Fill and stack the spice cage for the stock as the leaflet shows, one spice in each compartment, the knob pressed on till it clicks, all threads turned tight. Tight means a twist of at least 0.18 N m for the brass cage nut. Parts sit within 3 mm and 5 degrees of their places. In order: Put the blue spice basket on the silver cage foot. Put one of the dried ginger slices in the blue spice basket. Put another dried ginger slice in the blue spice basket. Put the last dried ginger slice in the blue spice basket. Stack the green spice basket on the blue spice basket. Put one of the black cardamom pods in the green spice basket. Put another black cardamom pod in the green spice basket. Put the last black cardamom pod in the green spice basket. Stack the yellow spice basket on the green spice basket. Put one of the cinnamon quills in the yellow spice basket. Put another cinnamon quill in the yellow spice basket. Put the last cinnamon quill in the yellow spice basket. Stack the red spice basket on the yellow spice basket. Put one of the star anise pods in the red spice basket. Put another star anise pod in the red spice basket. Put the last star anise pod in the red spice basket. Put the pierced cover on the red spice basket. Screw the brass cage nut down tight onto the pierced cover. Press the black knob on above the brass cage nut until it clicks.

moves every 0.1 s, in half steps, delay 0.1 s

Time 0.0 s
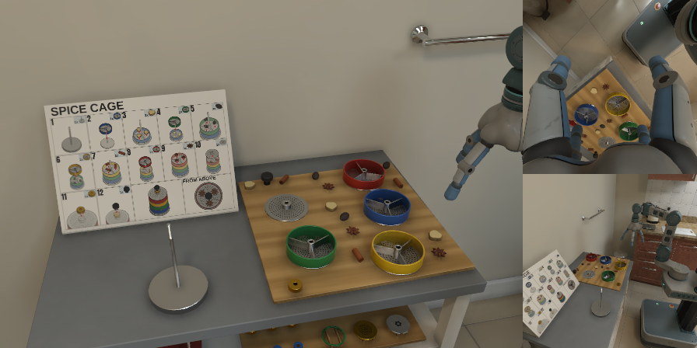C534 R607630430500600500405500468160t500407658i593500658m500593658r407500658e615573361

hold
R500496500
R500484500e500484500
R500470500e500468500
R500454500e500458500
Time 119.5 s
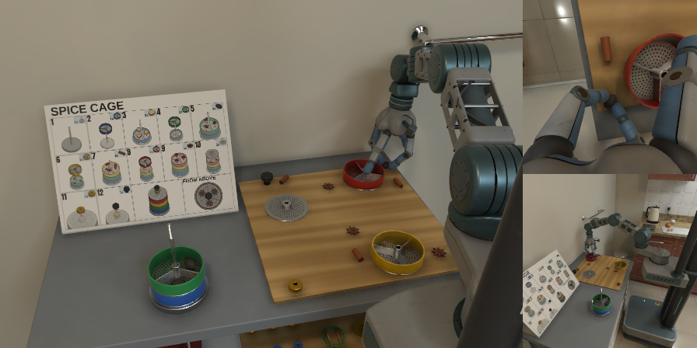C534 R584680527490599488422500563014t500484658i624500638m500517658r376500638e593589469

R501498498500492500500t500504499i496500504m500495498r504500503
R502496494500482500500i496500504r504500503
R503498492500474500500i494500505r503500503
R501498492500470500500t500502499i497500502r506500504
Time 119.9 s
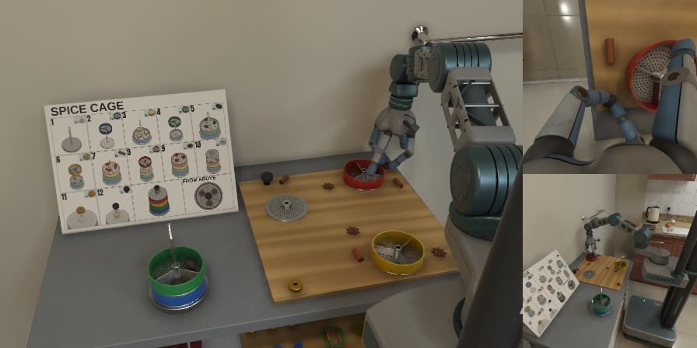C534 R584679527492599487415500553010t500486657i618500643m500515657r381500642e593588468

R503500491500470500500
R501500490498470499500i498500501
R501502492498472499500
R500504494500474500500i497500502r500500501
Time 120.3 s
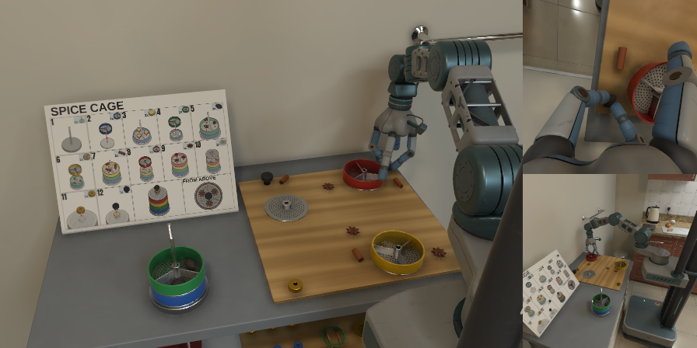C534 R585679525495599485406500533009t500486657i615500645m500515657r386500646e593588468

R502504494500482500500
hold
Rr499500499
Rr496500497
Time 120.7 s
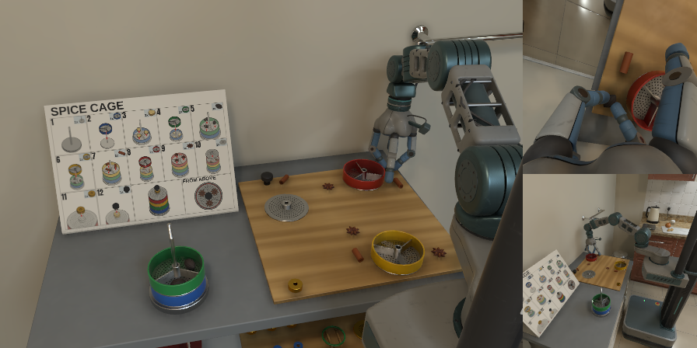C534 R585680524496599485403500525009t500486657i614500646m500515657r386500646e592587468

hold
Rt500501500m500499500r499500499
Rt500499500m500501500r502500502
Rt500497500m500503500
Rt500495500m500505500
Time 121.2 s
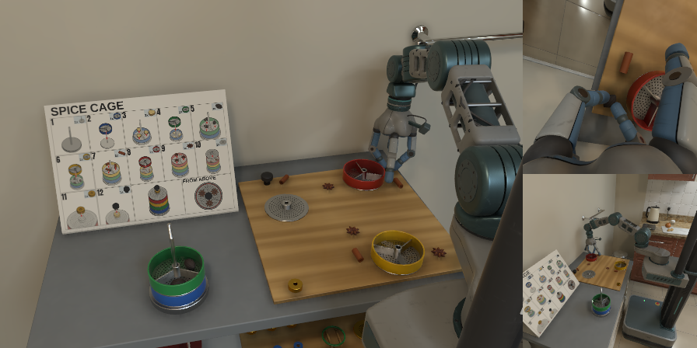C534 R585679524496599485403500525011t500486657i614500646m500516657r384500645e592587468

hold
hold
Rt500497500i505500496r496500497
Ri507500494m500501500r494500495
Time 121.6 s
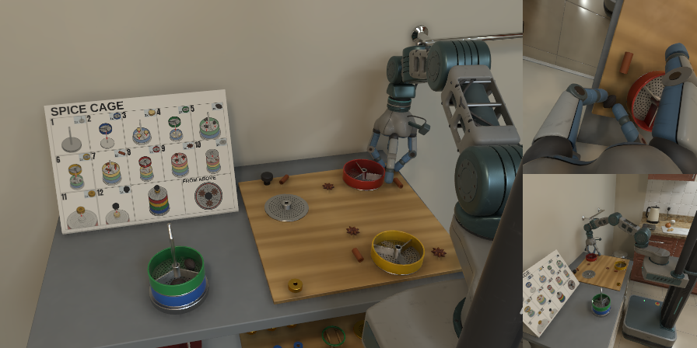C534 R585680524496599485403500525019t500481657i614500646m500520657r385500646e592587468

Ri507500495r494500495
Rm500501501r494500495
Rt500499501i504500497r494500495
hold
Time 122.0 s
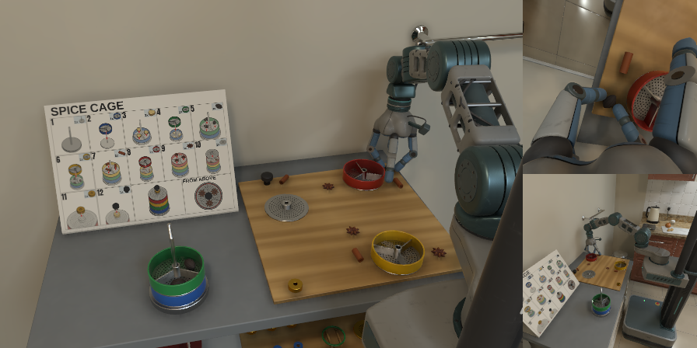C534 R585680524496599484403500525022t500479657i621500641m500521657r380500642e592587468

Rt500499500m500502500
R501496503502508501500t500492500m500509500r497500497
R501490503503522499500
R502486501503538499500m500506500r496500496
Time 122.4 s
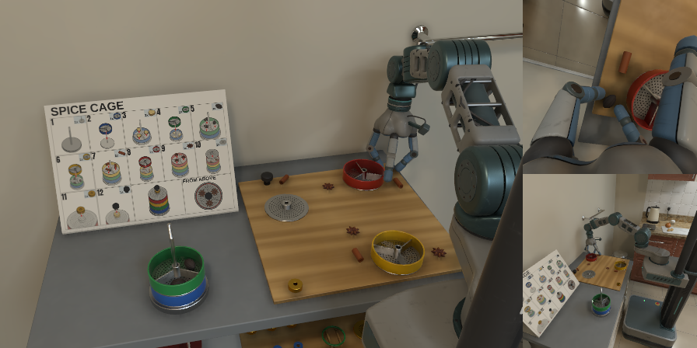C534 R585679524495599486406500533036t500472658i623500639m500527658r378500640e593586467

R501484498502548501500
R501482498500556500500r499500499
R501482498501558498500
R501484498503558499500
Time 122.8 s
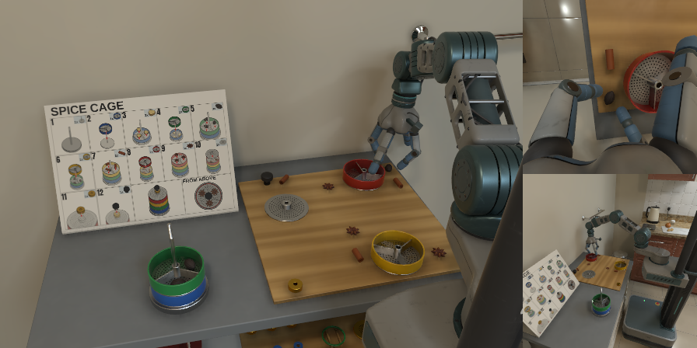C534 R585675524491599490426500567040t500470658i623500639m500529658r376500637e594581465

R501486496501558498500
R501486498501558498500
R500488500501558498500
R501488498501558498500
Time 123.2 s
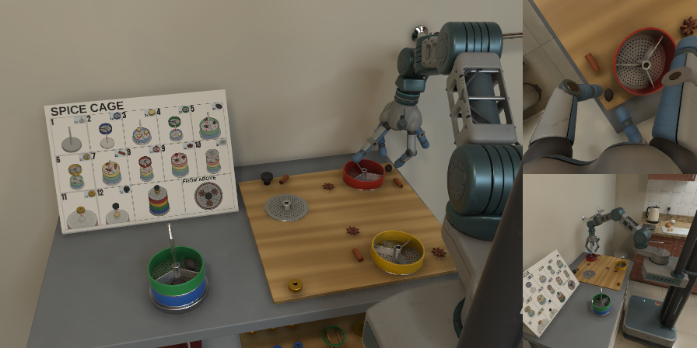C534 R585673524489599494456500590040t500470658i623500639m500530658r376500637e593577463

R501490498501558498500
R500492500501556498500
R498494499500554500500
R500498500500546500500
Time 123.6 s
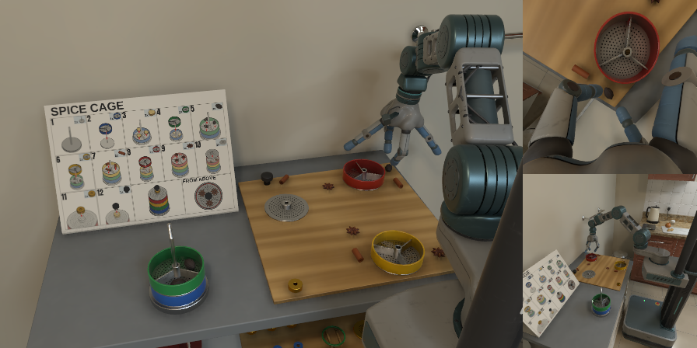C534 R585671524489599500498500600040t500470658i623500639m500530658r376500637e592573460

R501504498501534498500
R500504500501520498500
hold
hold
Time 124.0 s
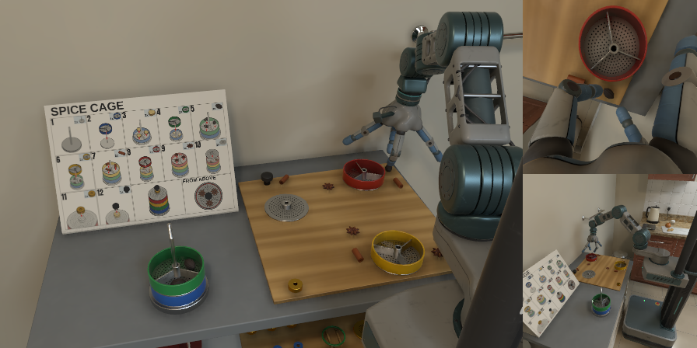C534 R585671524490599502520500598040t500470658i623500639m500530658r376500637e591572459

R500500500500500500500
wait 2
R500512500500502500500
R500532500500506500500
R498544499500508500500
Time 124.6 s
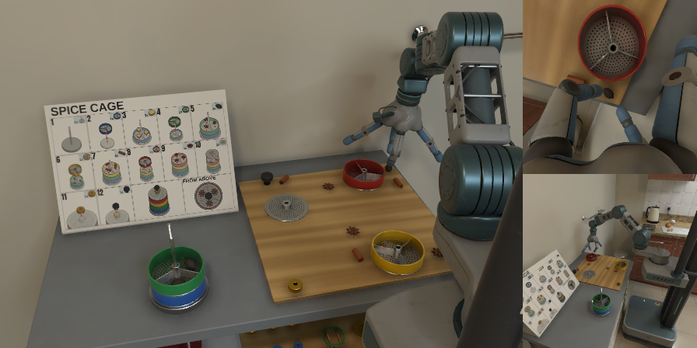C534 R585672524490599502521500598040t500470658i623500639m500530658r376500637e591572460

R500542500
R501528498
hold
hold
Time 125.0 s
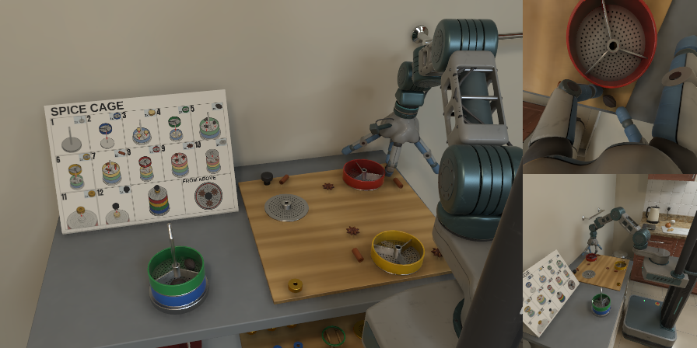C534 R585680524490599503524500597040t500470657i623500639m500529657r376500637e591576462

R500504500
R500502500
R500500500
Rt500505500m500495500
hold
Rt500505500m500495500
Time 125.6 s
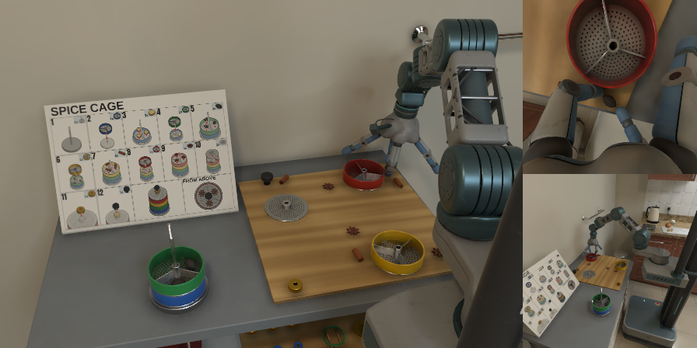C534 R585680524490599503524500597038t500471658i623500639m500529657r376500637e591576462

Rt500505500m500495500
Rt500505500m500495500
Rt500505500m500495500
Rt500502499m500496498r502500502
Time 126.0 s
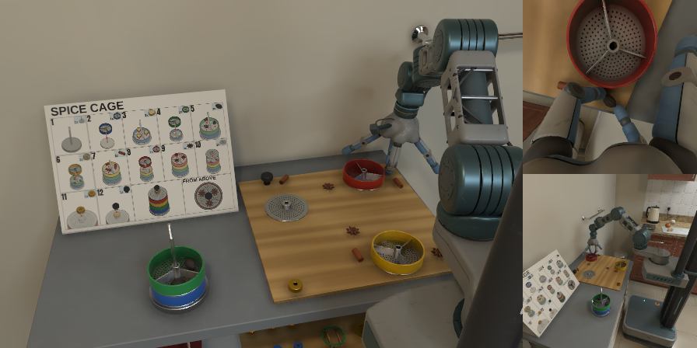C534 R585680524490599503524500597026t500478658i623500639m500523658r376500637e591576462

Rt500502498i498500502r504500504
Ri496500503r505500505
Ri496500503r507500506
Ri496500503r503500503
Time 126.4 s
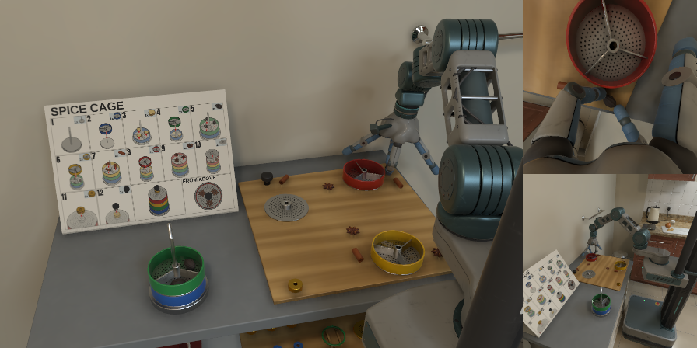C534 R585680524490599503524500597026t500478657i621500641m500523657r380500641e591576462

Ri494500504
hold
R501496498
R499478497
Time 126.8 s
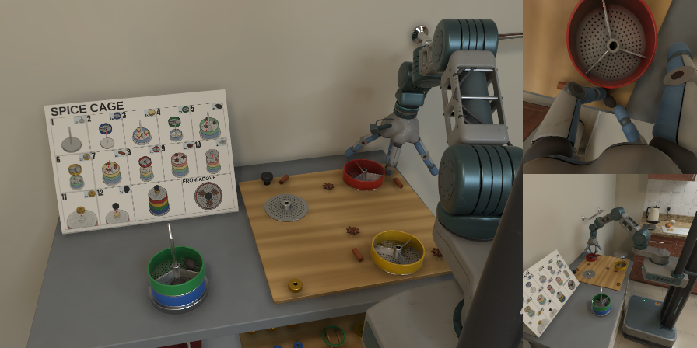C534 R585680524490599503524500597026t500478657i614500645m500523657r382500643e591575462

R494456494
R475436481
R456424468
R439426454
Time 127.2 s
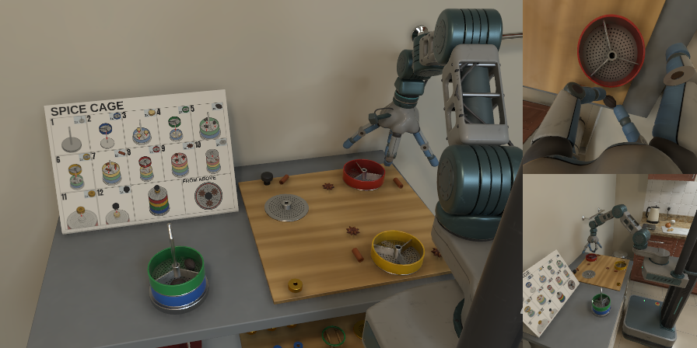C534 R580667520490599503524499597026t500478657i614500646m500523657r382500643e587567455

R432434446500502500500
R425442441
R421448440
R419454439
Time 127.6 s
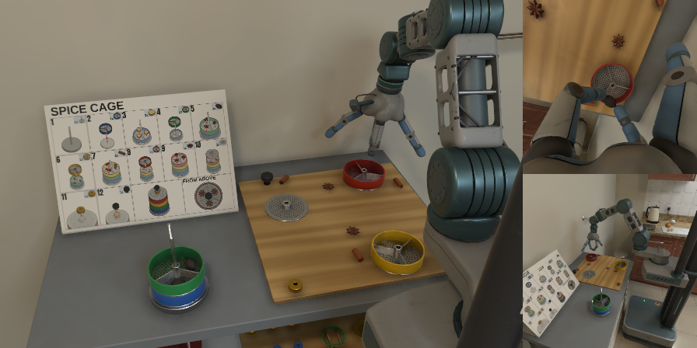C534 R564654508490599504525499597026t500478657i614500646m500523657r382500643e579556442

R420458437
R418462437498502499500
R416464436
R416466436
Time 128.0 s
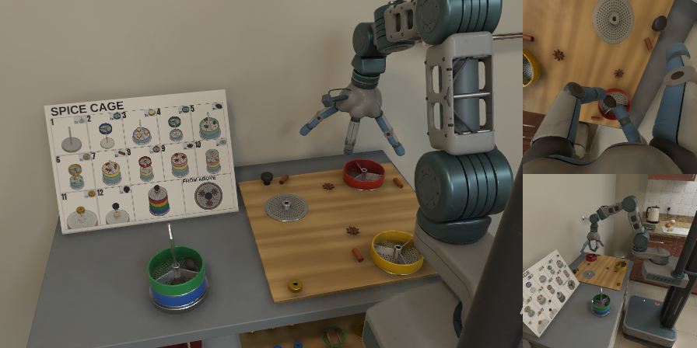C534 R549647496490599504526499596026t500478657i614500646m500523657r382500643e573551432

R417468434
R416470436
R416470436
R415472434500502500500
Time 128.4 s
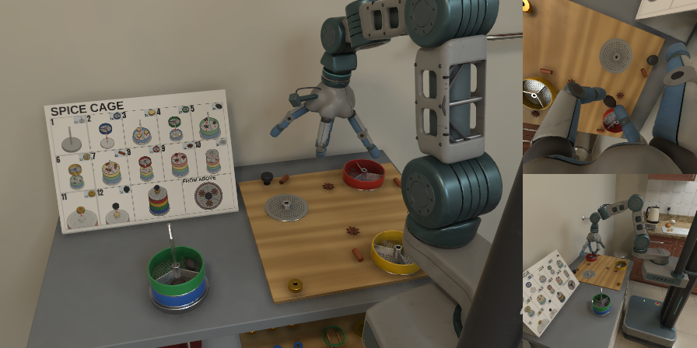C534 R528639480490599504526499596026t500478657i614500646m500523657r382500643e564548418

R415474434
R415476434
R414478435
R414478435
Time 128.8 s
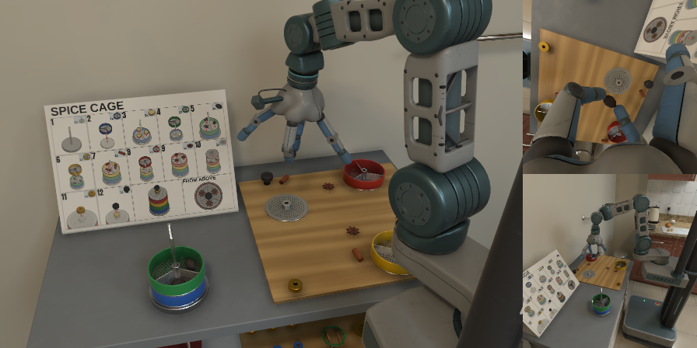C534 R512635468490599504527499596026t500478657i614500646m500523657r382500643e559547411

R415480434
R415482434500502500500
R413484433
R413488433
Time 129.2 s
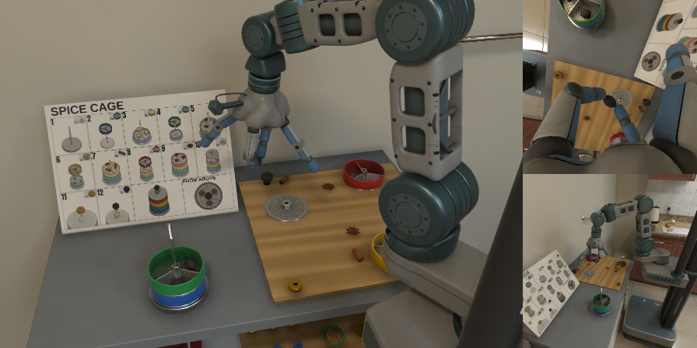C534 R491630452491599504528499596026t500478657i614500646m500523657r382500643e550547403

R413490433
R413492433
R413494433
R413500433
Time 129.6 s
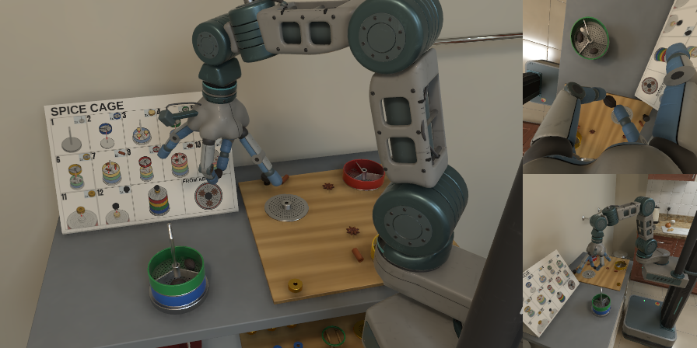C534 R475628439491600504528499596026t500478657i614500646m500523657r382500643e542548400

R413508433501502503500
R415518434
R421530440
R439546454500500500500
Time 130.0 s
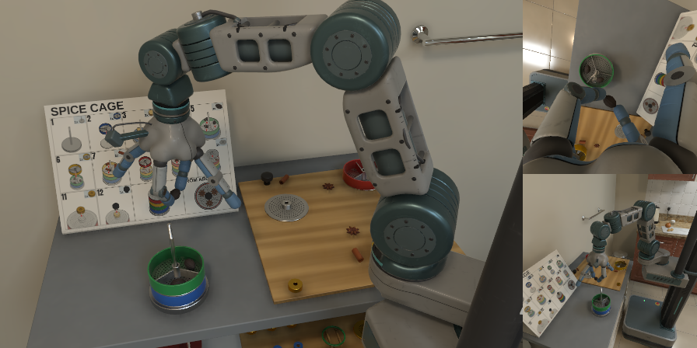C534 R456631425491599505529498596026t500478657i614500646m500523657r382500643e529551395

R460560470
R482576485
R495590496
R502596501
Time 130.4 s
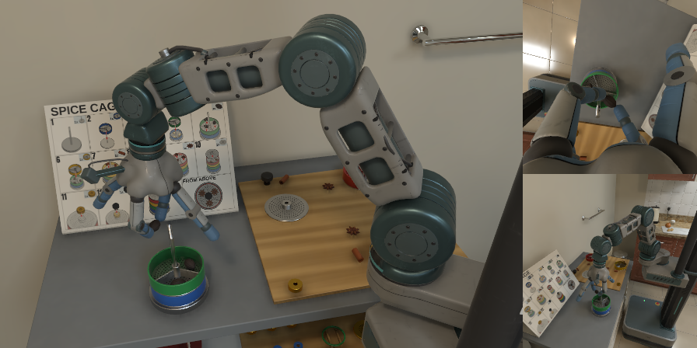C534 R448648419491600505530498596026t500478657i614500646m500523657r382500643e518557394

R502590501
R502572501
R504550501
R504524501
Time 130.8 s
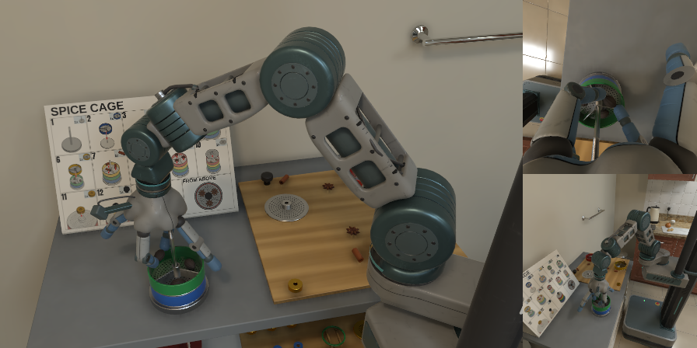C534 R448663419491600504530498596026t500478657i614500646m500523657r382500643e513561396

R502506501
hold
hold
R500500500500502500500t500501500m500498499
Rt500499500m500499500
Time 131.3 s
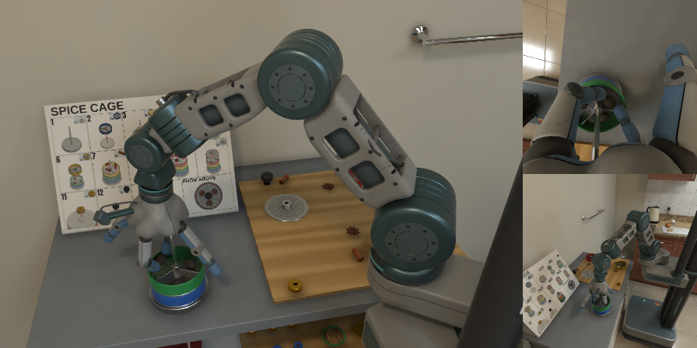C534 R449665419491599505530498595027t500478657i614500646m500523657r382500643e513562396

Rt500498500m500502500
Rt500497500m500504500
hold
Rt500498500i503500498r498500498
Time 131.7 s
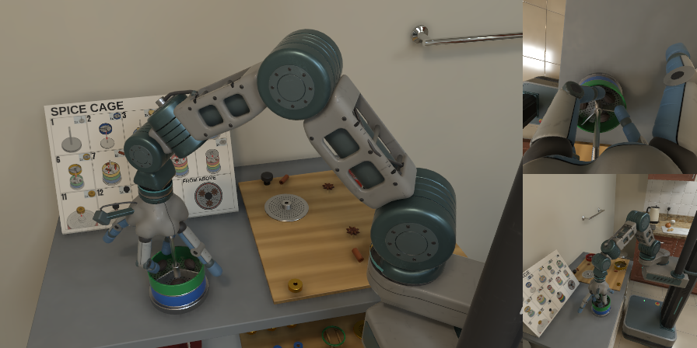C534 R449665419491599505530498595033t500475657i614500646m500526657r382500643e513562396

Ri506500496r496500497
Rt500499500i508500494r495500496
Rt500499500
Ri504500496
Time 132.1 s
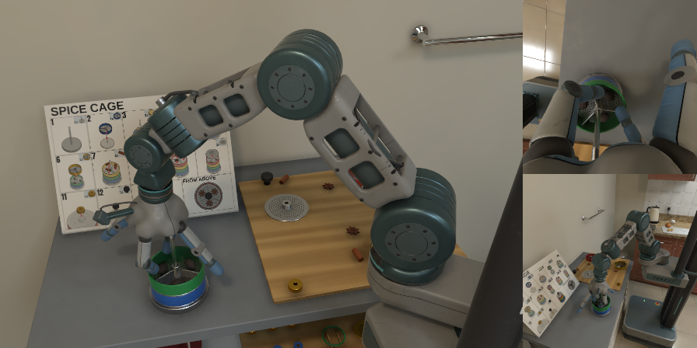C534 R449665419491599505530498595035t500473657i620500641m500527657r378500640e513562396

Ri503500498r498500498
hold
hold
R500472500
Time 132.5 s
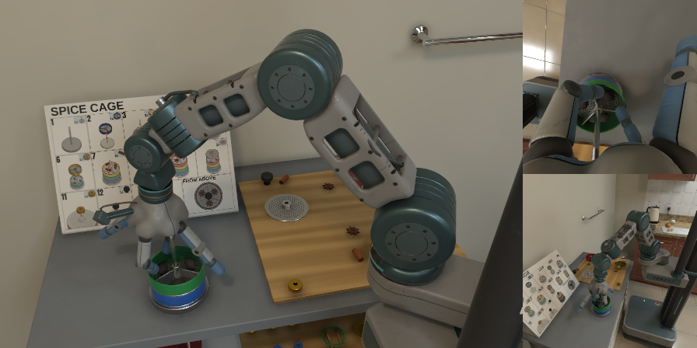C534 R449665419491599505530498595035t500473657i624500638m500527657r376500638e513562396

R500442500
R502414501499500497500
R501402503497500495500
R508406503497500491500
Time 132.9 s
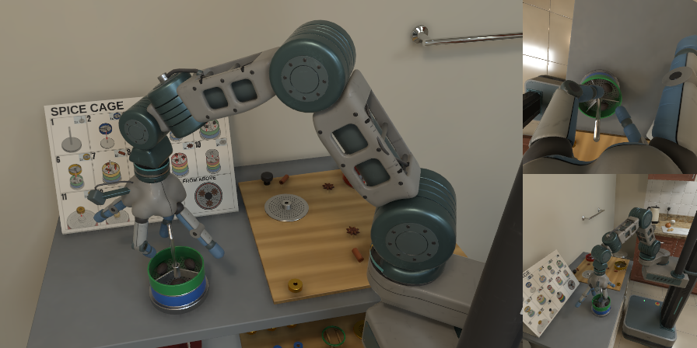C534 R449651419491600504530499595035t500473657i624500638m500527657r376500638e516558395

R520416504495500490500
R544432508495502490500
R569448515495504490500
R590466515
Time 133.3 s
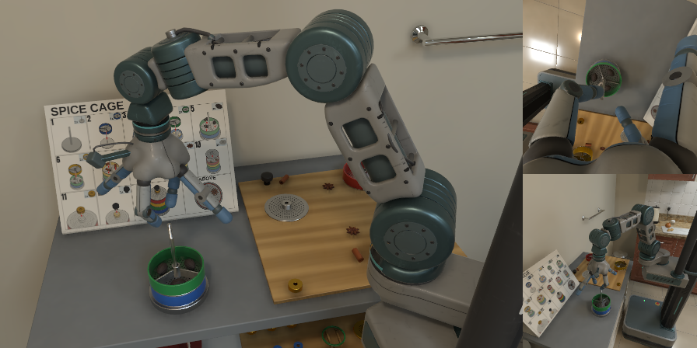C534 R458633420498600501531500595035t500473657i624500638m500527657r376500638e525553395

R602480515497502497500
R608492517499502497500
R609500520501504498500
R608508517
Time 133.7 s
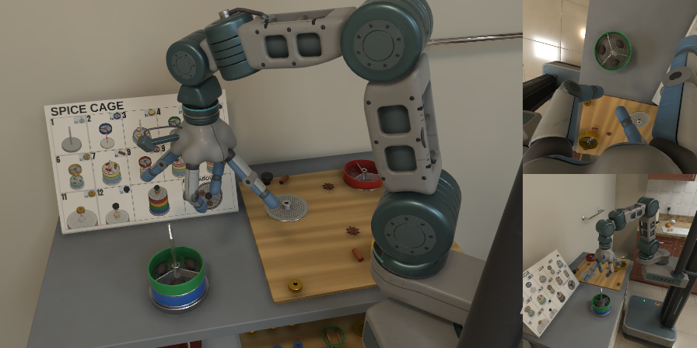C534 R477631423499600500532500595035t500473657i624500638m500527657r376500638e538548394

R608512517499502497500
R608516517499504497500
R606520518
R606522518
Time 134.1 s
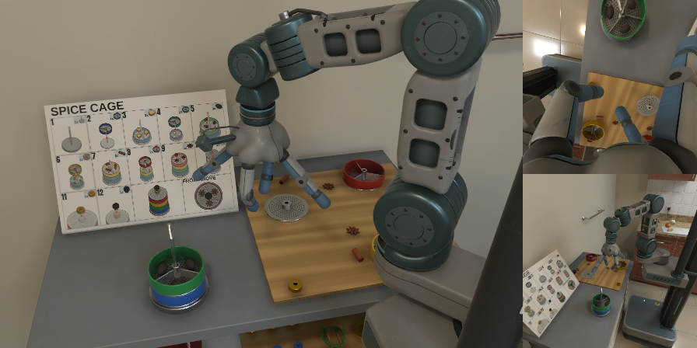C534 R500634427499600500535500594035t500473657i624500638m500527657r376500638e556545391

R606522518499502497500
R606524516
R601526515501504498500
R574520512
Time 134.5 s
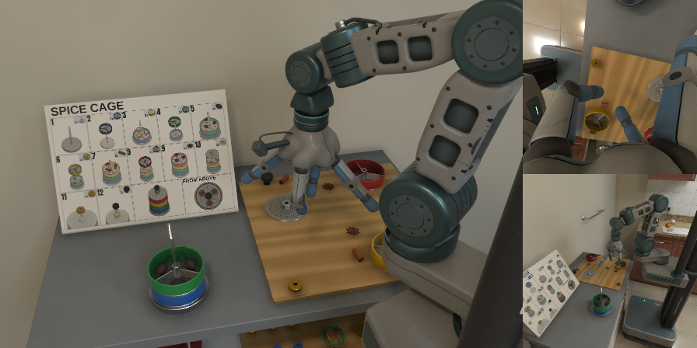C534 R525640431499600500536500593035t500473657i624500638m500527657r376500638e574547385

R546514509
R532510506
R530510504
R532510504e518502502
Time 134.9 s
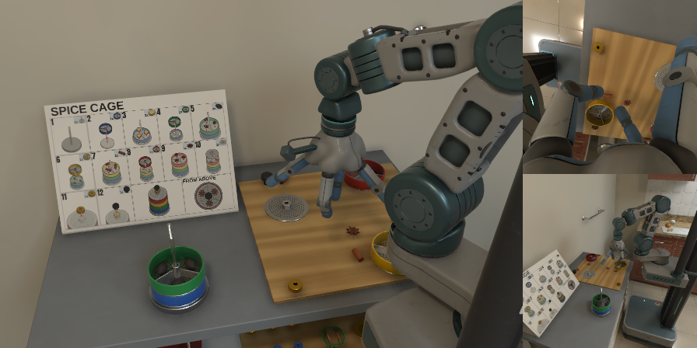C534 R533642433500600501537500593035t500473657i624500638m500527657r376500638e577547384

R532510506e547500530
R534510507498502499500e573498558
R540512507e578496564
R540514505e564496549
